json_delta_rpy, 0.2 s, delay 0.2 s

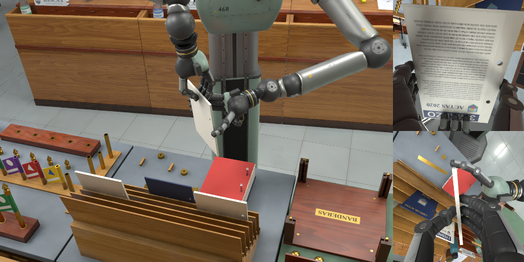R 466 -160 432, -6 15 -99, -41 90 16, 2, tips 0 -10 144, 23 8 146, 0 9 146, -23 9 146. L 461 -152 339, 37 -92 -11, 93 38 -2, 126, tips 0 81 141, 23 -81 142, 0 -81 142, -23 -81 142. Base. Camera 1560 -166 1165, -78 -1 -62, 4 100 -6

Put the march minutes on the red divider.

{"right": {"position": {"x": 1.7, "y": -2.0, "z": 15.8}, "grip": 0.04, "index": {"index_x": 0.0, "index_y": 0.9, "index_z": 0.4}, "middle": {"middle_x": 0.0, "middle_y": 1.3, "middle_z": 0.3}}, "left": {"position": {"x": 0.4, "y": 2.3, "z": -7.1}, "rotation": {"roll": 1.8, "pitch": 1.9, "yaw": 0.8}}}
